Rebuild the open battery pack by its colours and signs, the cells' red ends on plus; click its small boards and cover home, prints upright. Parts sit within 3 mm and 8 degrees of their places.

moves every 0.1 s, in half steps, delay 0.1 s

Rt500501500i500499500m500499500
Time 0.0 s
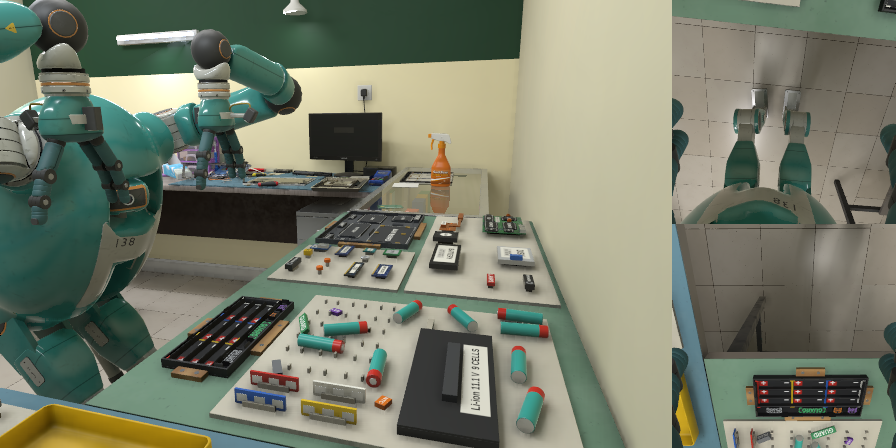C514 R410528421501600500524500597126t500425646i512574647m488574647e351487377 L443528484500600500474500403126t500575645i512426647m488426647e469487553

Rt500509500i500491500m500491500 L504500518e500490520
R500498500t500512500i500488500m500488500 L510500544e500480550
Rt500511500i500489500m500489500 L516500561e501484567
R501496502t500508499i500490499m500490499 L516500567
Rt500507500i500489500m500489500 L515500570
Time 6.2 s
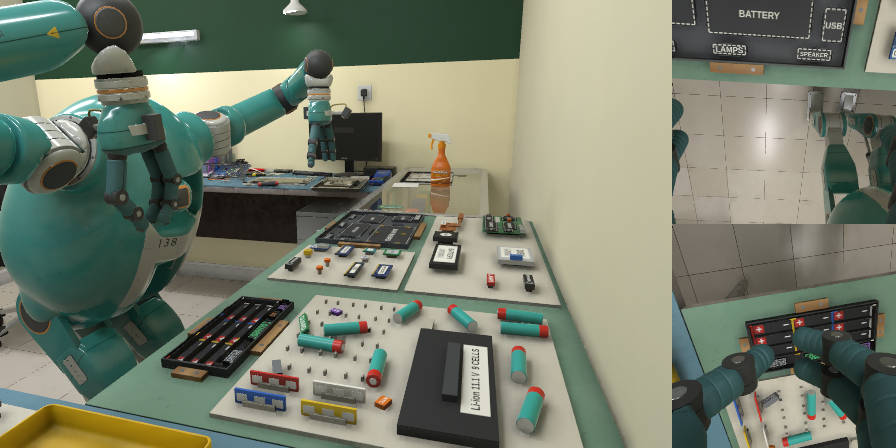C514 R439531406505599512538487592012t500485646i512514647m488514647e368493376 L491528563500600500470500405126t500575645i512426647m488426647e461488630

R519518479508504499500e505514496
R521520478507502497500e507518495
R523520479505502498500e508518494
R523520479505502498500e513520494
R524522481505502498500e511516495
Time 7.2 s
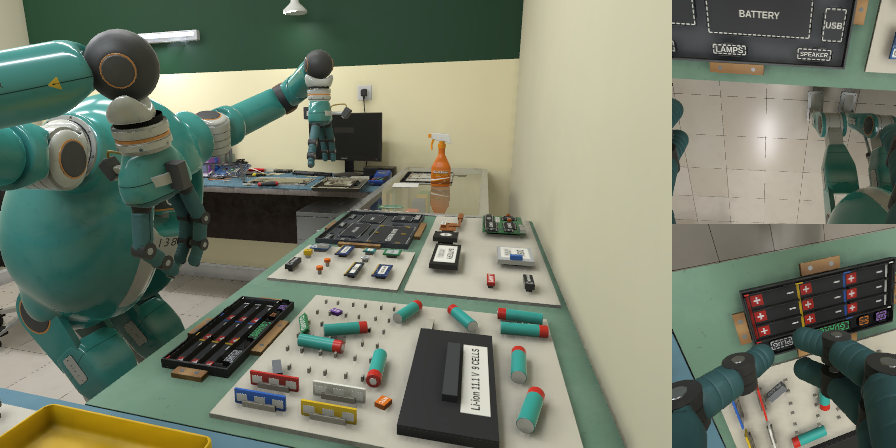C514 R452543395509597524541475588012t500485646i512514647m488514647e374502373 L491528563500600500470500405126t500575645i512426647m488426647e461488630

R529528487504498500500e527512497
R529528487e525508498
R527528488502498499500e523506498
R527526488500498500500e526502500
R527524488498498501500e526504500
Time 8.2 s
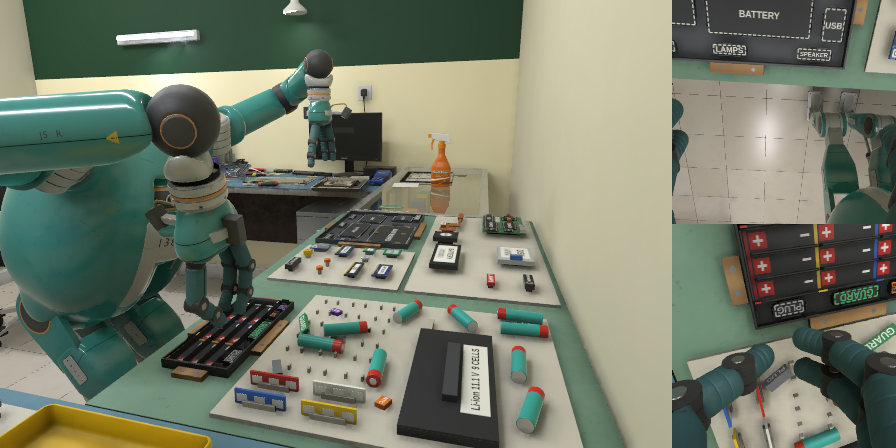C514 R467556388506597525536475590012t500485646i512514647m488514647e389504373 L491528563500600500470500405126t500575645i512426647m488426647e461488630

R520514487494496501500e526492504
R520512485492496501500e522488506
R518512486492498501500e522486506
R517510484492496501500e520484506
R516506482492496501500e520484506
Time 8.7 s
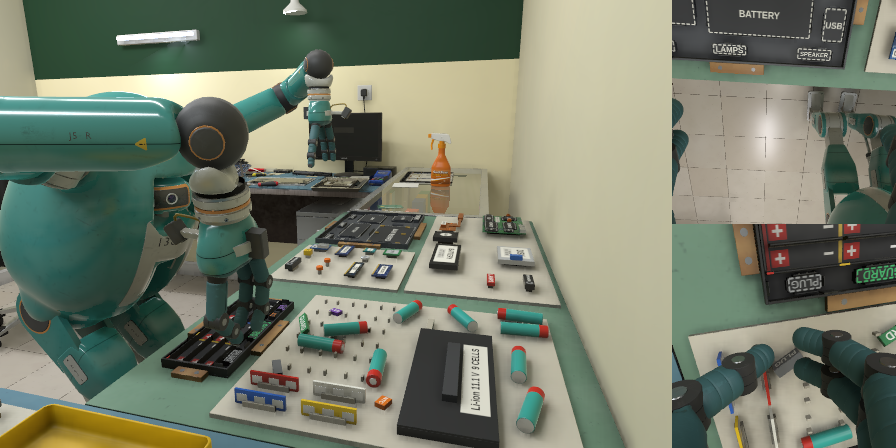C514 R472560384503598519533481592012t500485646i512514647m488514647e396501374 L491528563500600500470500405126t500575645i512426647m488426647e461488630

R513502481492498501500e516482506
R512500482492498501500e516482506
R512500482492498501500e516484506
R509500481490498502500e513488505
R507498482489498500500e511488504
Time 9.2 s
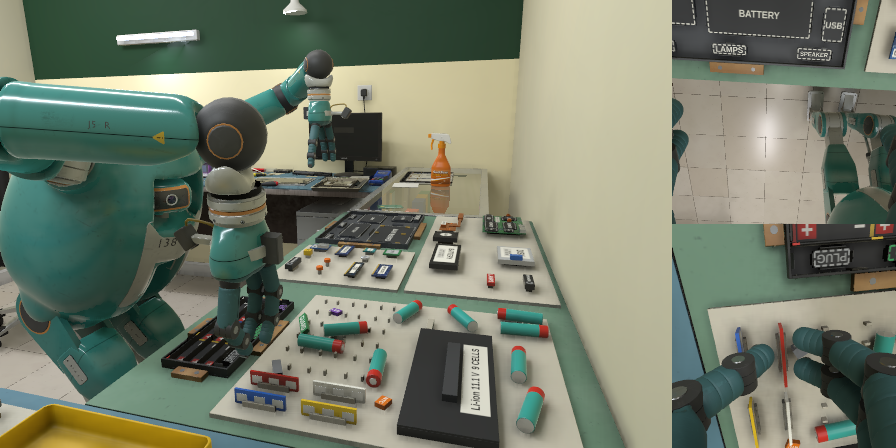C514 R475560378501599511532489594012t500485646i512514647m488514647e400497375 L491528563500600500470500405126t500575645i512426647m488426647e461488630

R506496480491498500500e509484505
R505496481494498501500e507482506
R505494482494498501500e509486505
R504494485494500501500e506490504
R503496486494500501500e508492503
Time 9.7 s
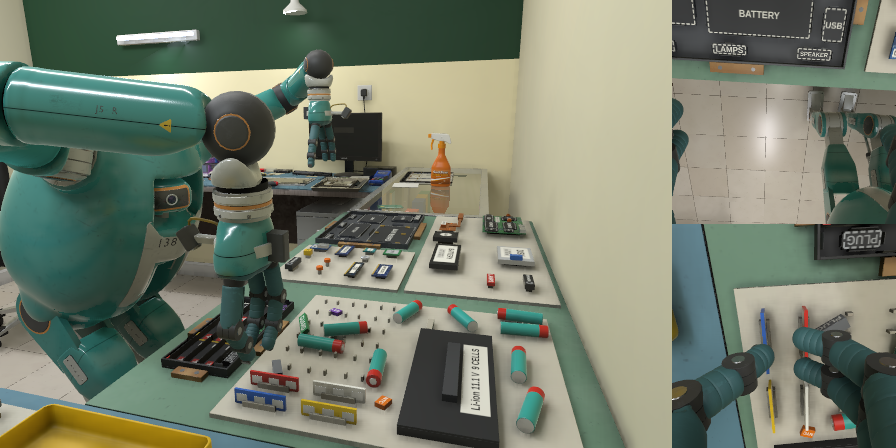C514 R477559373501600504530496595012t500485646i512514647m488514647e403493376 L491528563500600500470500405126t500575645i512426647m488426647e461488630

R503496488494498501500e502490504
R502496490e503492503
R501498493498500501500e503492503
R499498494498500501500
hold
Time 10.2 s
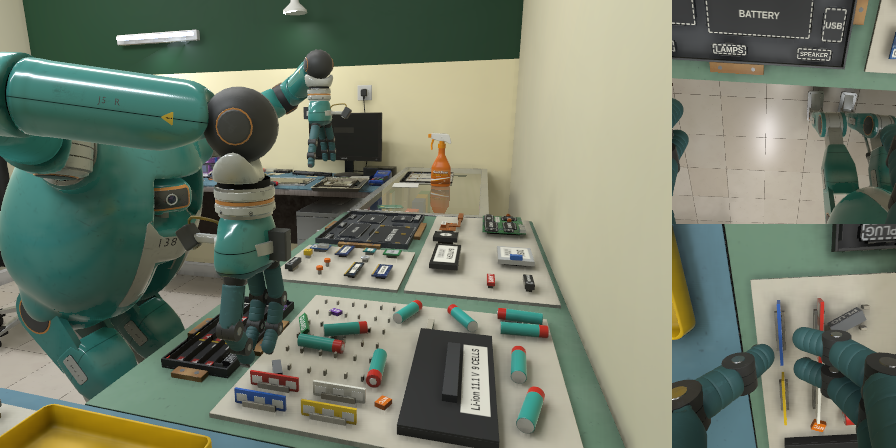C514 R477558370500600501530499596012t500485646i512514647m488514647e403491377 L491528563500600500470500405126t500575645i512426647m488426647e461488630

R499500498
hold
hold
R504508498
R505518498
R505522498
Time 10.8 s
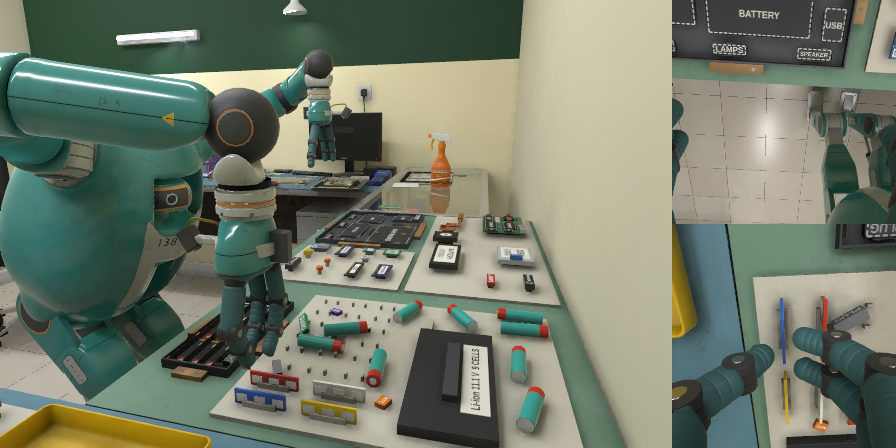C514 R478560370500600501530500596012t500485646i512514647m488514647e404492377 L491528563500600500470500405126t500575645i512426647m488426647e461488630

R505522496
R503532497498502501500
R502542499
R503538501
R500524500
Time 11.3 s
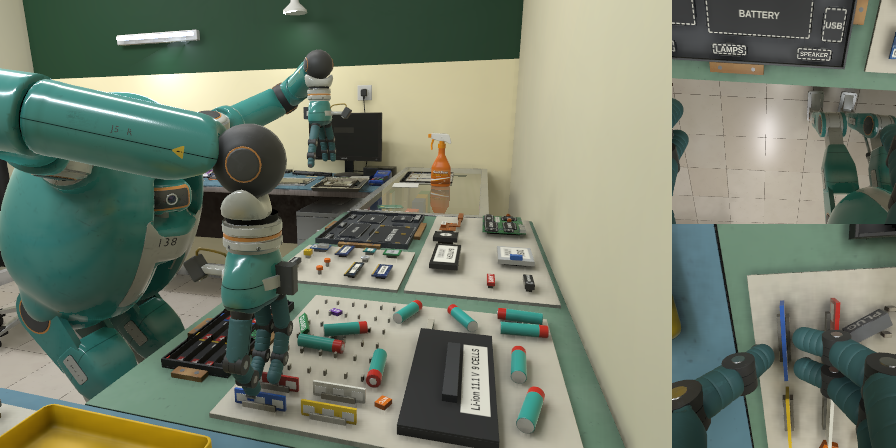C514 R478569369499600500530500595012t500485646i512514647m488514647e407495377 L491528563500600500470500405126t500575645i512426647m488426647e461488630

R499512498
hold
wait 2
Rt500505500i500495500m500495500
hold
Rt500505500i500495500m500495500
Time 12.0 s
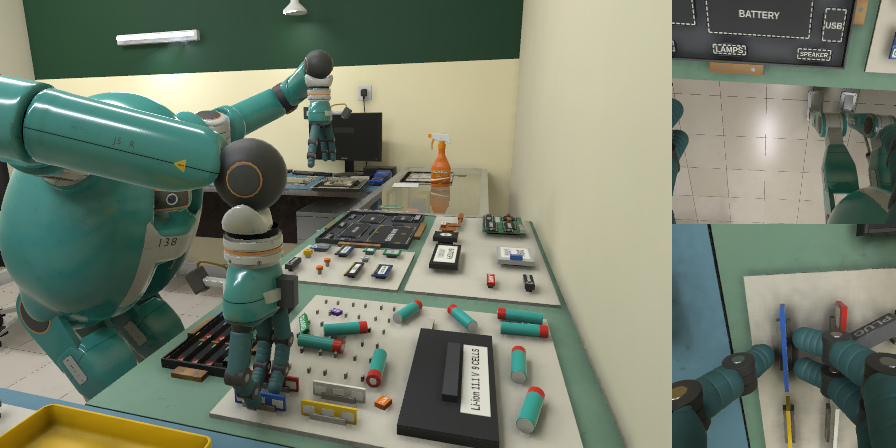C514 R478570369500600500530500595009t500487646i512512647m488512647e407495377 L491528563500600500470500405126t500575645i512426647m488426647e461488630

Rt500505500i500495500m500495500
Rt500505500i500495500m500495500
Rt500501500i500499500m500499500
Rt500505497i500496498m500496498
Rt500510494i500493496m500493496
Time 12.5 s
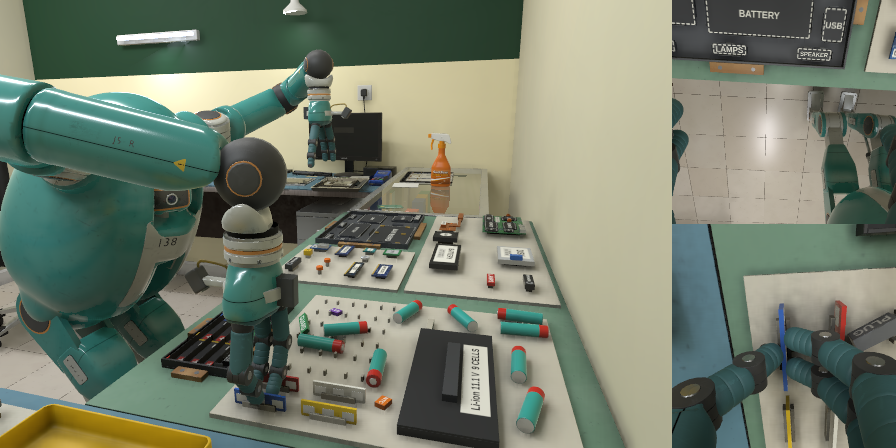C514 R478570369500600500530500595000t500491646i512508647m488508647e407495377 L491528563500600500470500405126t500575645i512426647m488426647e461488630

Rt500513493i500491495m500491495
hold
R500496500i500491496m500490496
R500490500
R500480500
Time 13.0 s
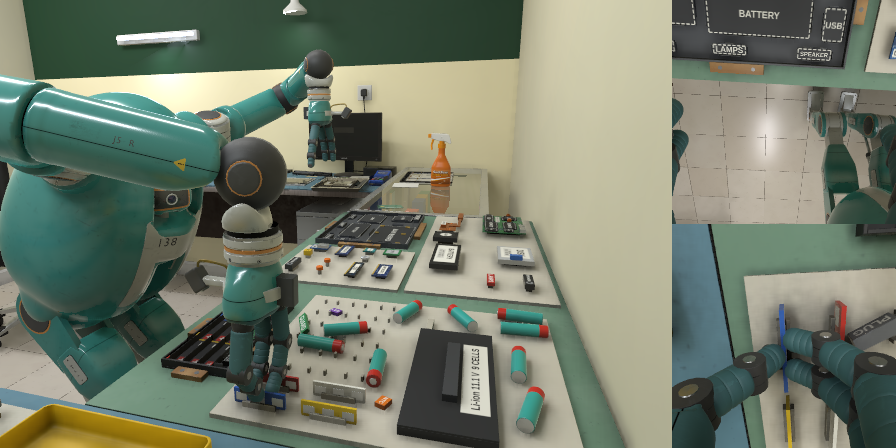C514 R478569369500600500530500595000t500492645i512507646m488507646e406495377 L491528563500600500470500405126t500575645i512426647m488426647e461488630

R500470500
R496466515
R488464542502500499500
R480466570
R473474588502500499500e473480499
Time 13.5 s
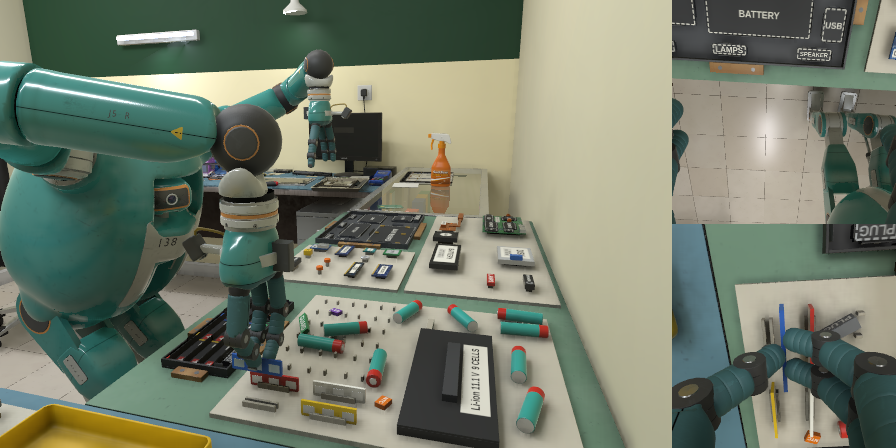C514 R476560378500600500530500595000t500492645i512507646m488507646e402492377 L491528563500600500470500405126t500575645i512426647m488426647e461488630

R469486599e478484499
R469494603503500501500e487490499
R469502603e496490502
R469508603504500498500
R470512601
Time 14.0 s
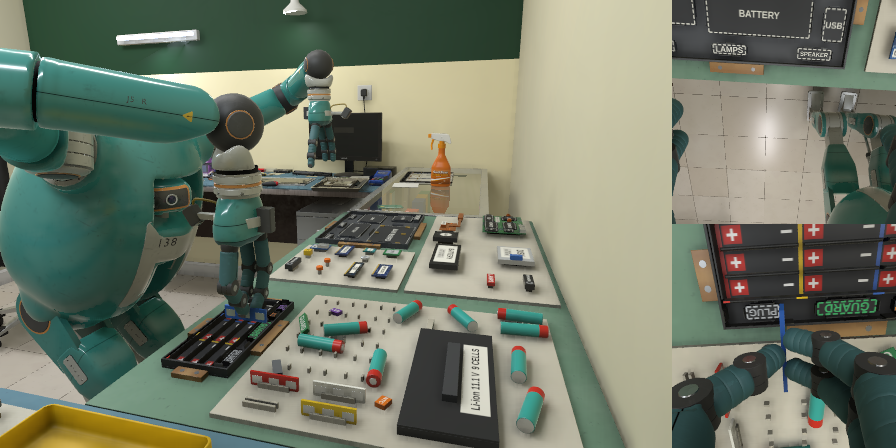C514 R468559406501600502530498595000t500492645i512507646m488507646e400488377 L491528563500600500470500405126t500575645i512426647m488426647e461488630

R470518596
R476522580503500501500
R484520557
R490514533
R497506512
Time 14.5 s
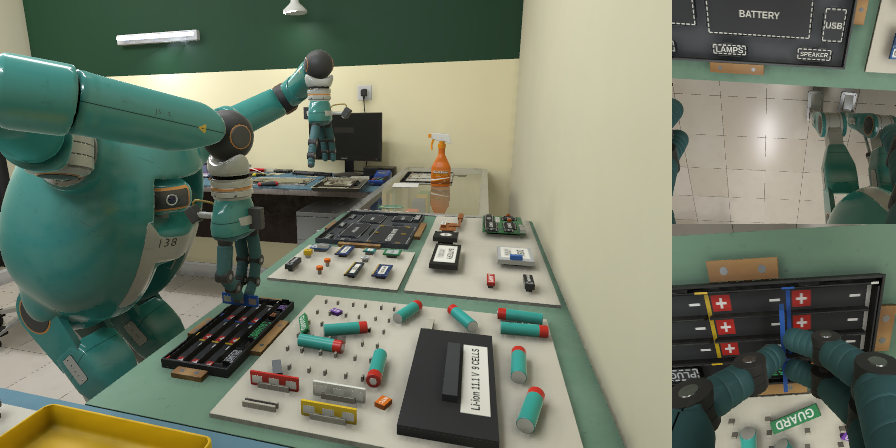C514 R462564425501600503530497595000t500492645i512507646m488507646e405489378 L491528563500600500470500405126t500575645i512426647m488426647e461488630

hold
hold
R500504500
R498510501500498500500
R499516503498498501500
R501520502
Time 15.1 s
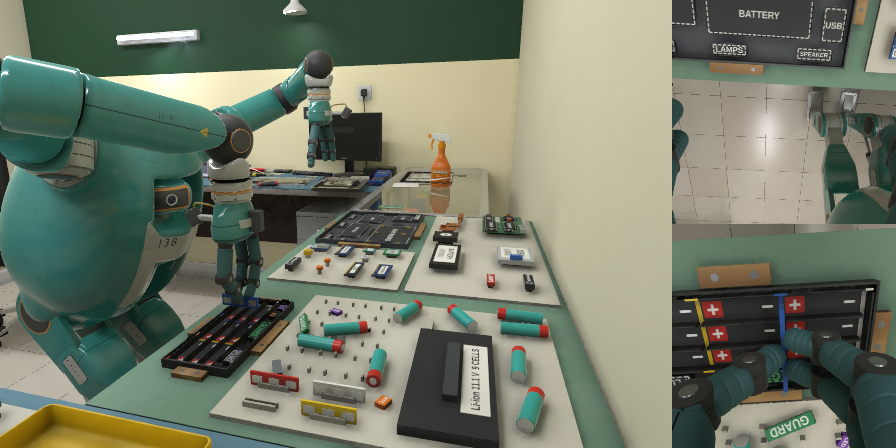C514 R462566426501600503530497595000t500492645i512507646m488507646e406490378 L491528563500600500470500405126t500575645i512426647m488426647e461488630

R500522500498500501500
R500520500
R500514500498500501500
R500508500
hold
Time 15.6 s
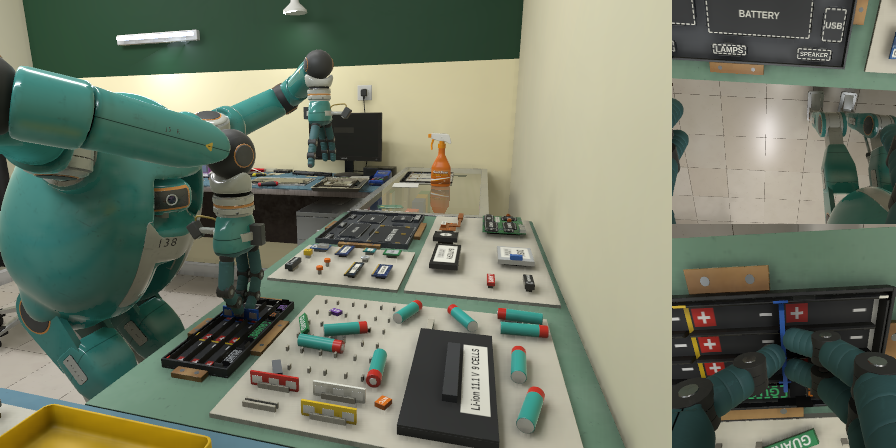C514 R462571426500600501530499595000t500492645i512507646m488507646e408492378 L491528563500600500470500405126t500575645i512426647m488426647e461488630

hold
R500500500
hold
Rt500508497i500493498m500493497
Rt500503499i500498499m500497499
Rt500499500i500501500m500501500
Rt500498500i500502500m500502500
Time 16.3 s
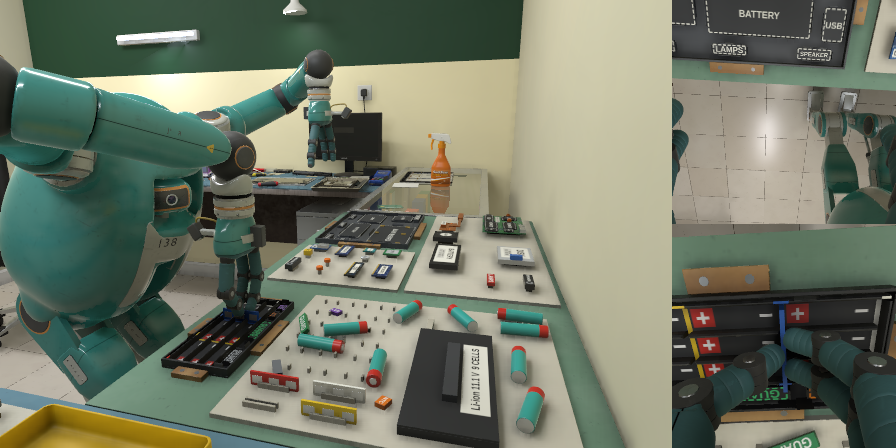C514 R462571426500600501530499595000t500491645i512508646m488507646e408492378 L491528563500600500470500405126t500575645i512426647m488426647e461488630

Rt500497500i500503500m500504500
Rt500496500i500504500m500504500
Rm500504500
Rm500503500
Rt500498500i500502500
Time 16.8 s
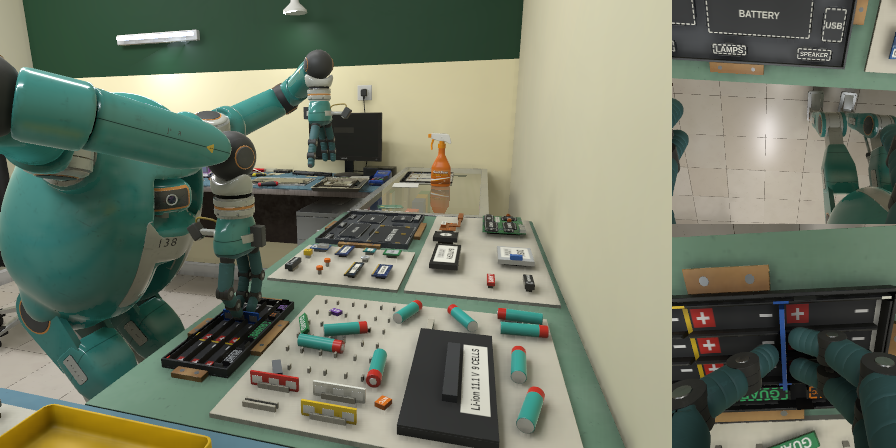C514 R462571426500600501530499595008t500487645i512512646m488512646e408492378 L491528563500600500470500405126t500575645i512426647m488426647e461488630

hold
R500498500m500501500
R500488500
R502476495e492482501
R514466477e487484499
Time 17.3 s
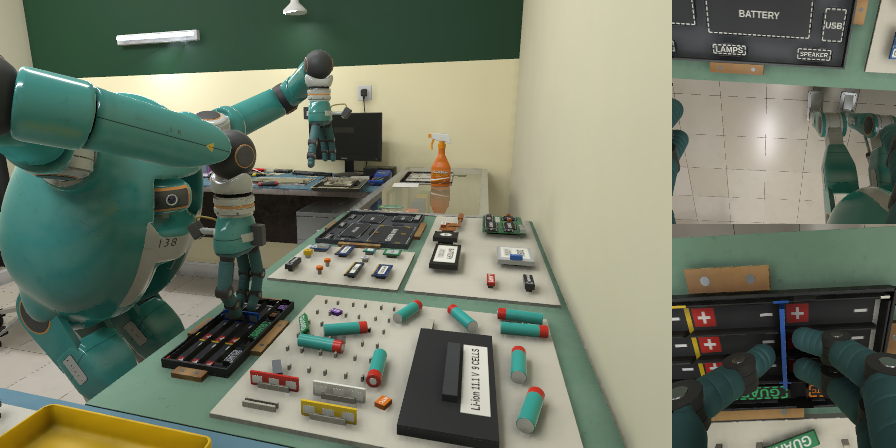C514 R462569426500600501530499595011t500485645i512514646m488514646e407490378 L491528563500600500470500405126t500575645i512426647m488426647e461488630

R527460453e484488498
R541462430
R552470414
R555480406498500501500
R555486406
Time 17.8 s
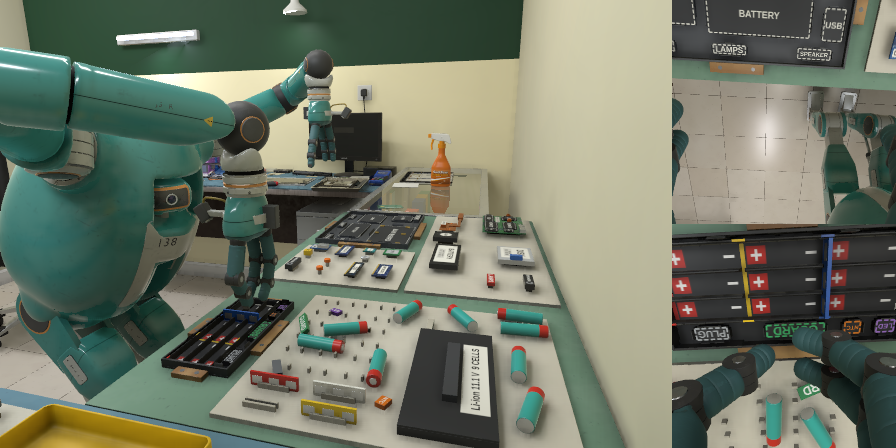C514 R472560408500600501530499595011t500485645i512514646m488514646e405489378 L491528563500600500470500405126t500575645i512426647m488426647e461488630

R555492406
R555498406
R555504406
R555508406497500499500e544510516
R554514409
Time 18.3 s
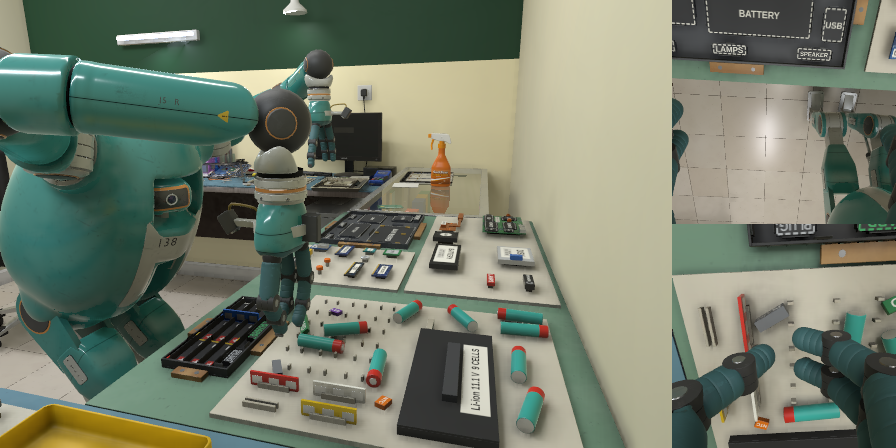C514 R487559382500600501530499595011t500485645i512514646m488514646e415492381 L491528563500600500470500405126t500575645i512426647m488426647e461488630

R552516414
R539520435
R527516457
R513508479
hold
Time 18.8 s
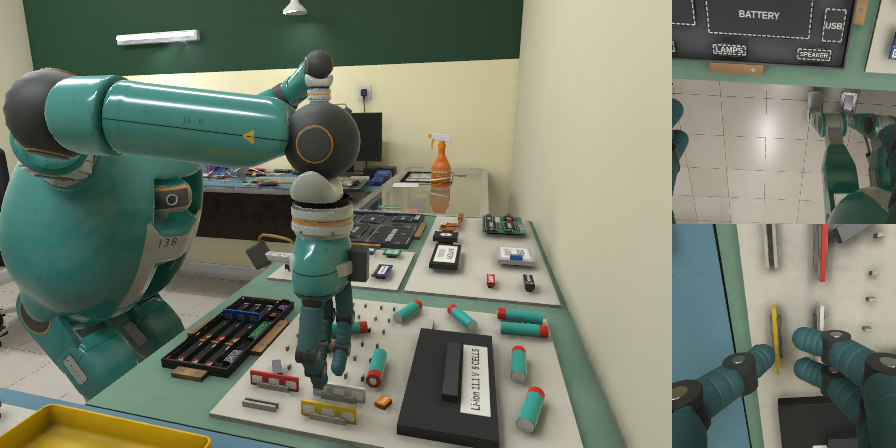C514 R497563364500600500530500596011t500485645i512514646m488514646e426498385 L491528563500600500470500405126t500575645i512426647m488426647e461488630

hold
hold
R502510499
R503522497500502500500
R501528497
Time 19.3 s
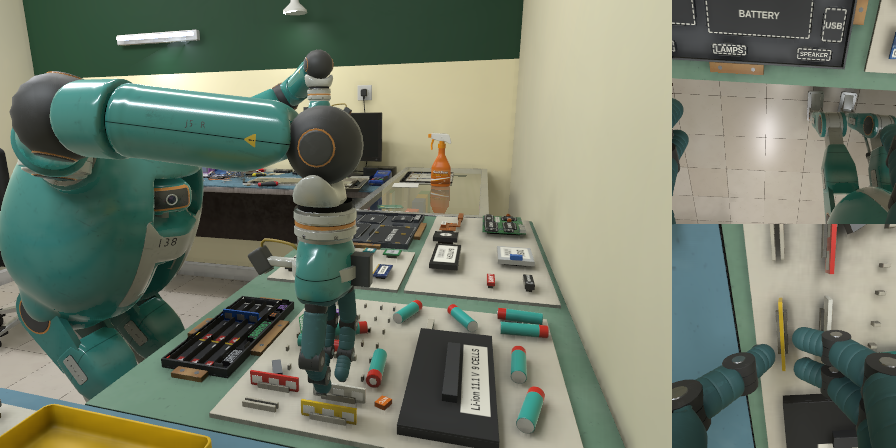C514 R497564364500600500530500595011t500485645i512514646m488514646e427499385 L491528563500600500470500405126t500575645i512426647m488426647e461488630

R500528500
R500522500
R500516500
hold
R500502500
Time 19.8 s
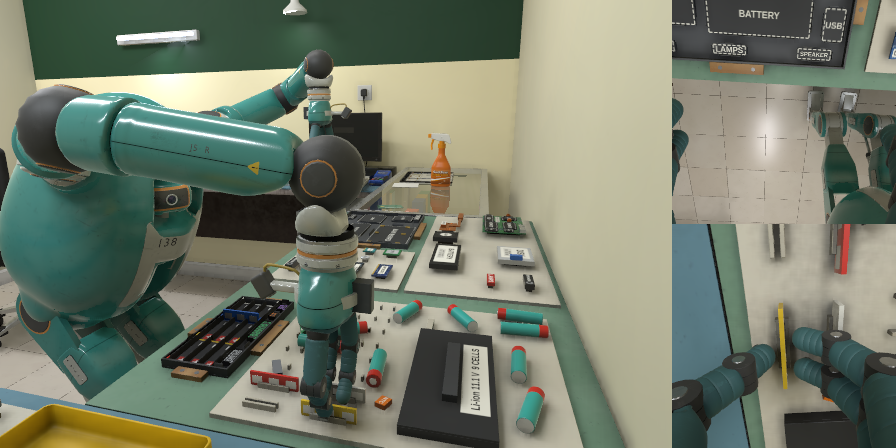C514 R497570363500600500530500595011t500485645i512514646m488514646e427502385 L491528563500600500470500405126t500575645i512426647m488426647e461488630

hold
hold
Rt500505500i500495500m500495500
hold
hold
Rt500505500i500495500m500495500
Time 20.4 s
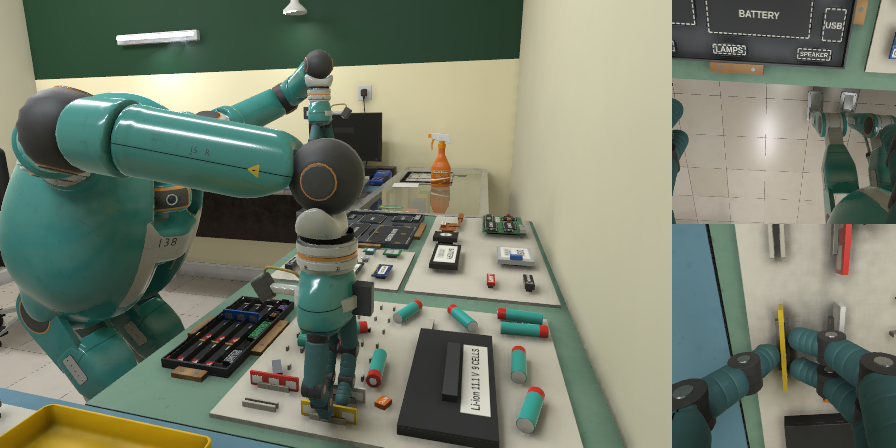C514 R497570363500600500530500595003t500490645i512510647m488510647e427502385 L491528563500600500470500405126t500575645i512426647m488426647e461488630

Rt500505500i500495500m500495500
Rt500501500i500495500m500495500
Rt500503498i500498498m500498498
Rt500508496i500495497m500495497
Rt500514493i500492495m500492495
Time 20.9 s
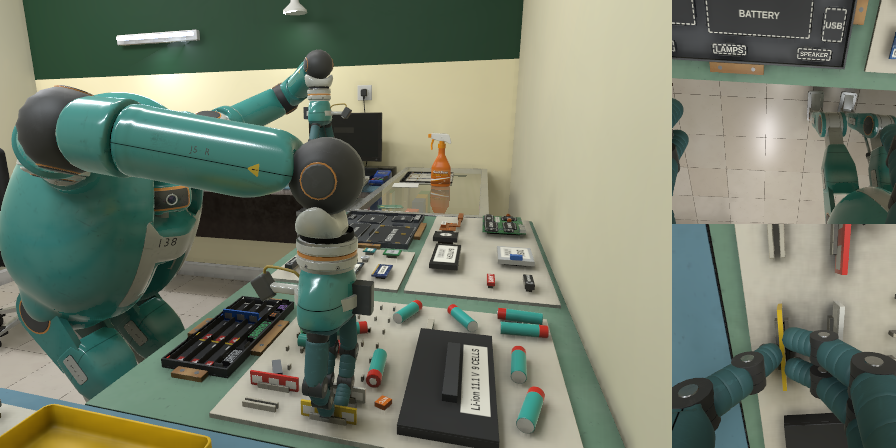C514 R497570363500600500530500595000t500491645i512507646m488508646e427501385 L491528563500600500470500405126t500575645i512426647m488426647e461488630

hold
R500496500i500491496m500491496
R500490500
R500480500
R500472500
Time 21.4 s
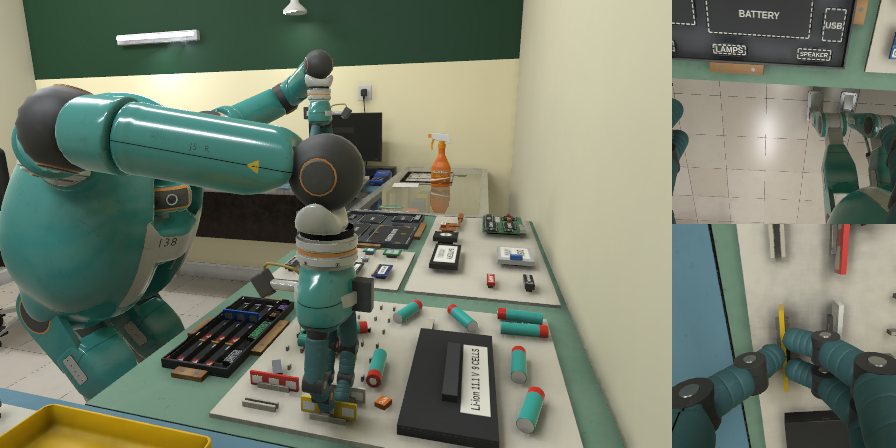C514 R497568363500600500530500595000t500492645i512507646m488507646e427501385 L491528563500600500470500405126t500575645i512426647m488426647e461488630

R490464511
R469462533e457462482 Le500500500
R450466555502500499500
R434476573
R426486580503500501500
